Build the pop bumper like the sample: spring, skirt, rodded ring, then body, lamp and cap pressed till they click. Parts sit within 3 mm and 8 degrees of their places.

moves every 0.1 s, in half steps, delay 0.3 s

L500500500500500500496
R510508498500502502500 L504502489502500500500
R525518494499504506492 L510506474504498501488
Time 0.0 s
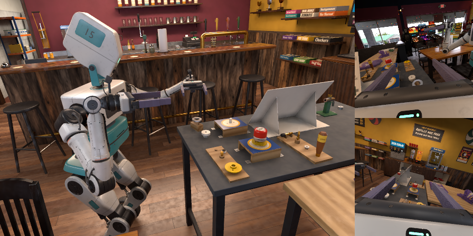C524 R483568454594507534535490407128e418637414 L520603567502507400400501498128e450629632

R547534488500506510500 L516512453509496503500
R566548485498508514494 L523516433511494502478
R580560482499508518500 L527518418513492502500
R584566480499510520494e507508515 L529522410515490504490
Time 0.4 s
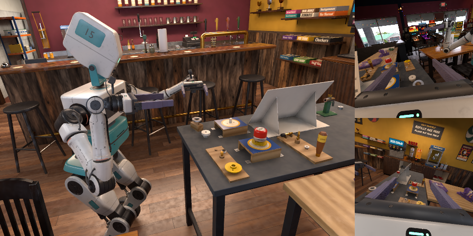C524 R488572453594511532533492406120e418638415 L522605561504511401400500496116e451629631

R584572480499512520500e509508519 L533524407517490503500
R584574482499512518495e511508516 L533526407517492503490
R582578480499510518500e511506516 L533530407517492503500
R578578481499510518495 L533532407514490502490
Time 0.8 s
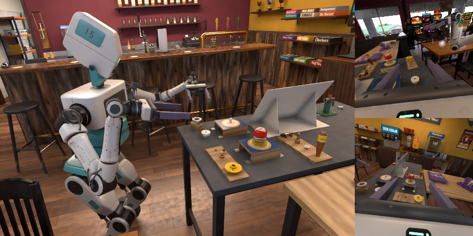C524 R509588448593527524526496403103e419639418 L529610539510523403401499489087e457629625

R576580483499510518500 L531534409514490502500
R574582483499510516495 L532538411515490504491
R570580484499510516500 L532542411515490504500
R566576485501510516500 L530544414517490503491
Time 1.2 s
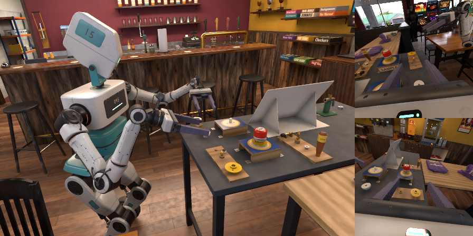C524 R524604444590539518520498402098e422640421 L535616521515533407401498484076e466628615

R551564487500506512500 L530546414517492503500
R529552493499504506500e503510516 L530550416514492502491
R513532496 L530552416514490502500
R504512499 L528550416515490504493
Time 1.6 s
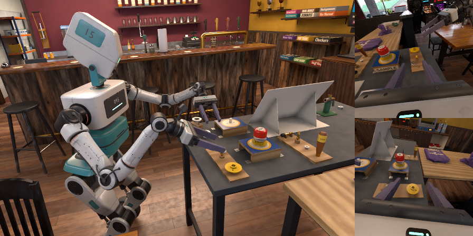C524 R538620441586549512514500401093e426639425 L541625502519545413403498478058e473626602

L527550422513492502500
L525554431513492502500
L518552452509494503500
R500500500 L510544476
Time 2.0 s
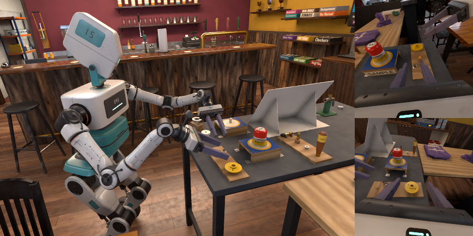C524 R539625440586550511513500401093e425640426 L547638482524555420404500472042e478624586

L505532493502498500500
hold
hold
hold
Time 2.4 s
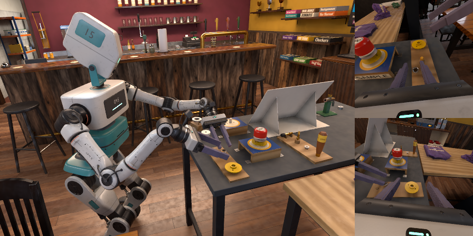C524 R540625441586550511513500401093e425640426 L549646477525557422405500470042e478624578

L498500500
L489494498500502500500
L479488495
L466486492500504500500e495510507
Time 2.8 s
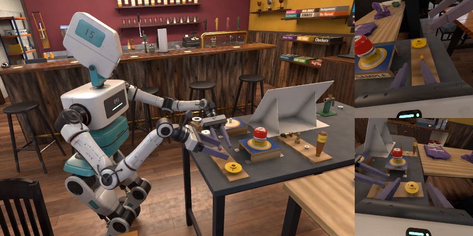C524 R540625440586550511513500401093e425640426 L549646476525558422405500469042e478624579

L462490490500504500500
L476504490
L493520493500502500500
L499516496
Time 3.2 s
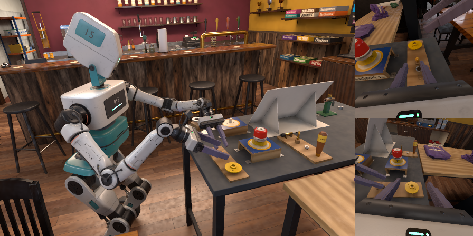C524 R539625440586550511513500401093e425640426 L542643475523557422404500472042e477626580

hold
hold
L501514496500500500496
L501524492
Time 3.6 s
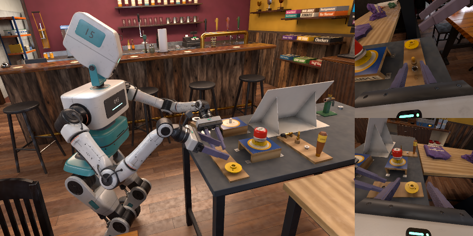C524 R539625440586550511513500401093e425640426 L542646474523557421404500473042e477627580

L501518492
L500504498500500500496
L500500500
L500500500500500500496
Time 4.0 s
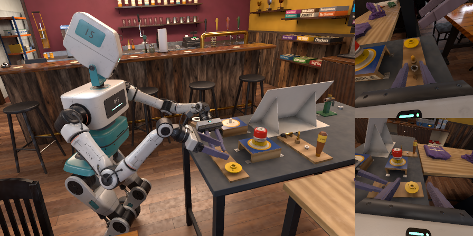C524 R539625440586550511513500401093e425640426 L542649473523557421404500473034e476628579

hold
L500500500500500500496
hold
L500500500500500500496
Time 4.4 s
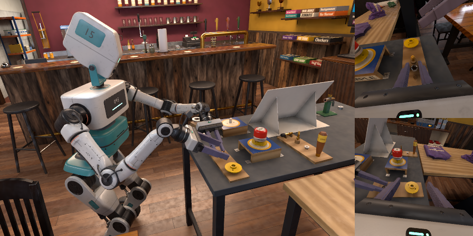C524 R539625440586550511513500401093e425640426 L542649473523557421404500473030e476628579

hold
L500500500500500500496
hold
hold
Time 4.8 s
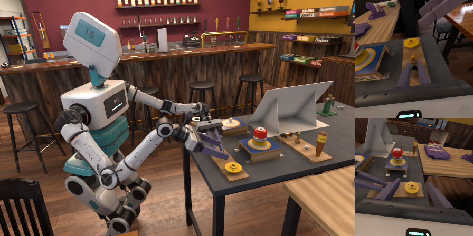C524 R539625440586550511513500401093e425640426 L542649473523557421404500473022e476628579

hold
L501484504500498500500
L506466513500496500500
L519460539500486500500
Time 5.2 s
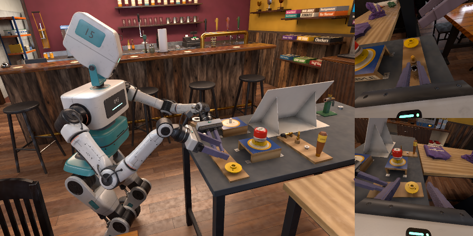C524 R539625440586550511513500401093e425640426 L542649473523557421404500472022e476628579

L531462566500478500500
L536462583500472500500
L540460591500470500500
L542462594500468500500
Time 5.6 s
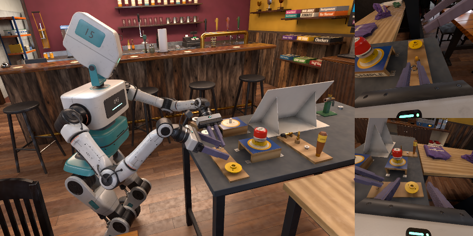C524 R539625440586550511513500401093e425640426 L546642481530557424407500463022e477626585

L545466596500468500500
L545470596500468500500
L543476598500466500500
L543480600500466500500e488496537
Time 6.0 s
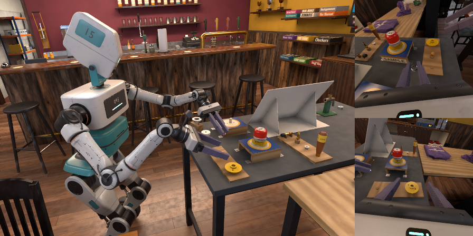C524 R539625440586550511513500401093e425640426 L555633501548557433419500442022e476623598

L543484600500466500500
L541488597500468500500
L535490585500470500500
L524506559500480500500
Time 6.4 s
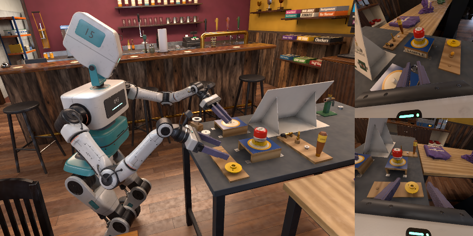C524 R539625440586550511513500401093e425640426 L565629523563557448436500423022e474621606

L514520532502488500500
L506518513
hold
L500500500
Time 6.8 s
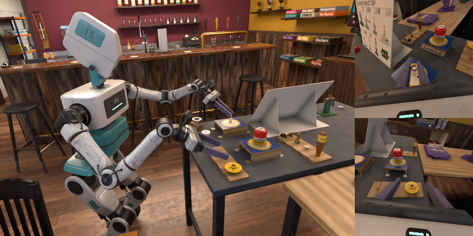C524 R539625440586550511513500401093e425640426 L571630537571557458449500414022e472621610

hold
hold
L502500498
L502502498
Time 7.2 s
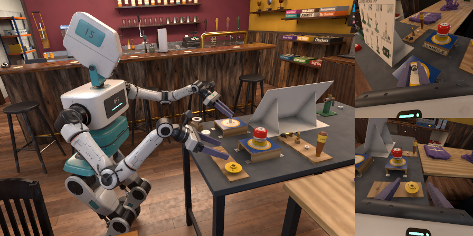C524 R539625440586550511513500401093e425640426 L571630537571557459450500414022e472622611

L502508498
L500512498
L500518500
L500524500
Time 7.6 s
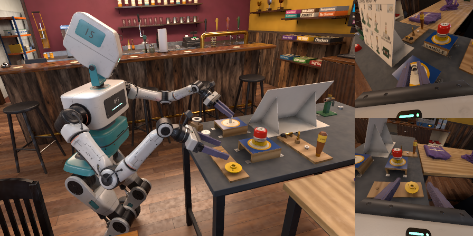C524 R539625440586550511513500401093e425640426 L572631537571557459450500414022e472622610

L500526500
L500524500
L500520500
L500514500500500500520
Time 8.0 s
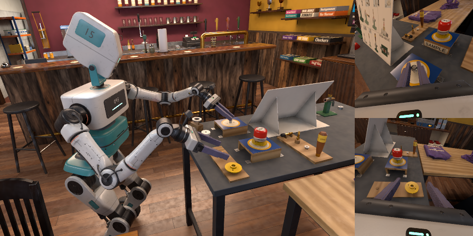C524 R539625440586550511513500401093e425640426 L572636537571557459450500414022e471624611

hold
L500502500
hold
hold
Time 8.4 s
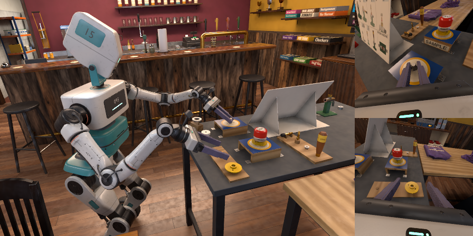C524 R539625440586550511513500401093e425640426 L572639537571557459450500414022e470625611

hold
hold
hold
R511510502 L494486503
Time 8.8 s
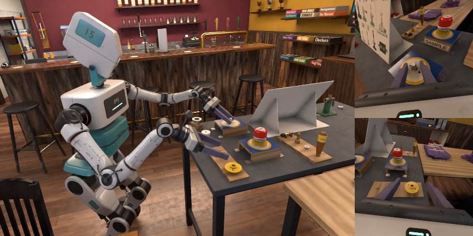C524 R539625440586550511513500401093e425640426 L572639537571557459450500414042e470625611

R521522503 L491470506
R533534504 L485450509
R541544505 L478436512
R542550507 L472432515
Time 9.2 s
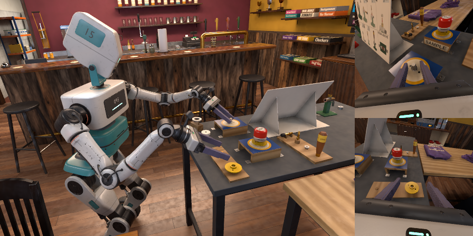C524 R543628441586550511513500401093e426641427 L570635538571557459450500414042e470624612

R536552506 L472438517
R521544505 L478458514
R509534503 L483478509
R502520500 L490494504
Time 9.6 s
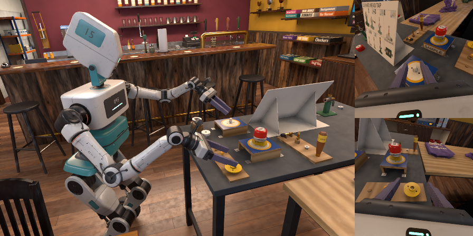C524 R551639442586550511513500401093e427641430 L564620541571557459450501414042e470619615

hold
hold
hold
R504510501500500500495
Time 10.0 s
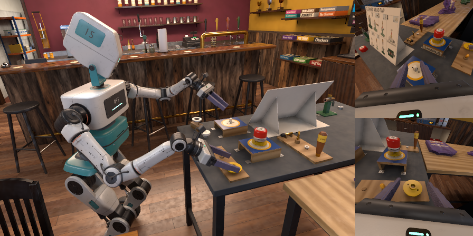C524 R552642442586550511513500401093e427642431 L563619542571557459450500414042e470618617

R506520501
R507526503
R506524501
R504516501500500500497
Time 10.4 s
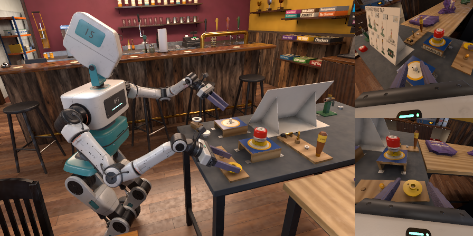C524 R552644442586550511513500401093e426643432 L563619542571557459450500414042e470618617

hold
hold
R500498500500500500495
hold
